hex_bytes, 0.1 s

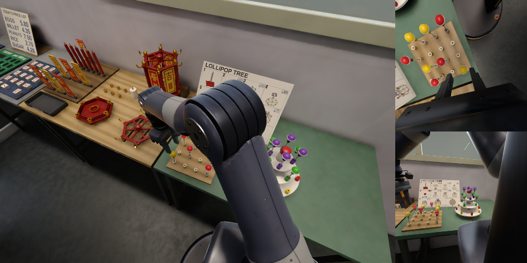R -98 597 385, 16 98 -10, -52 0 -86, 41. Base. Camera 756, 0 80 61, 100 0 0

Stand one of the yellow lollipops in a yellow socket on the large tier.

7E280885F8027FE80CA00800800800
